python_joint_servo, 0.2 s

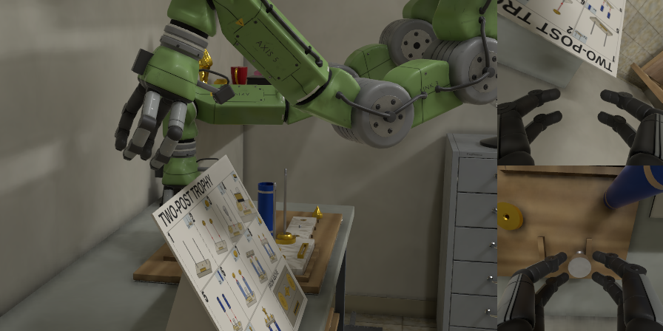R joints -17 30 18 43 144 111 67, 597 -37 844, 0 0 -100, -7 100 0, 37, tips 18 -27 146, 18 26 147, -18 26 147, -18 -26 147. L joints 34 -2 60 76 127 142 32, 507 471 1083, 35 19 -92, -49 87 -1, 54, tips 18 35 134, 18 -35 134, -18 -34 134, -18 35 134. Torso joints 771. Base. Camera 163 1415 1270, 20 -96 -19, -98 -20 0
right.servo_j([-0.300, 0.523, 0.322, 0.744, 2.514, 1.937, 1.175])
right.gripper.move(0.037)
right.move_thumb(0.018, -0.027, 0.146)
right.move_index(0.018, 0.026, 0.147)
right.move_middle(-0.018, 0.026, 0.147)
right.move_ring(-0.018, -0.026, 0.147)
left.servo_j([0.588, -0.029, 1.042, 1.318, 2.214, 2.472, 0.558])
left.gripper.move(0.054)
left.move_thumb(0.018, 0.035, 0.134)
left.move_index(0.018, -0.035, 0.134)
left.move_middle(-0.018, -0.034, 0.134)
left.move_ring(-0.018, 0.035, 0.134)
torso.move(0.771)
base.move(0.000, 0.000, 0.000)

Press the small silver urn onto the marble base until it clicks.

right.servo_j([-0.299, 0.523, 0.310, 0.744, 2.526, 1.913, 1.186])
right.move_index(0.018, 0.026, 0.146)
right.move_middle(-0.018, 0.026, 0.146)
left.servo_j([0.588, -0.030, 1.043, 1.319, 2.214, 2.473, 0.558])
left.move_middle(-0.018, -0.034, 0.133)
left.move_ring(-0.018, 0.034, 0.134)
